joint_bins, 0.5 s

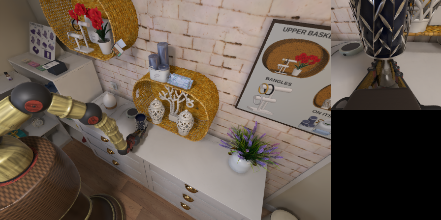R joints 27 68 60 44 -35 -62 5, 695 -174 64, 92 11 -37, 11 -99 0, 22. Torso joints 532. Base. Camera 65 -723 1113, 63 33 -70, 47 -88 0

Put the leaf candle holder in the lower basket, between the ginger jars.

129 106 136 143 128 127 127 26 128 128 128 128
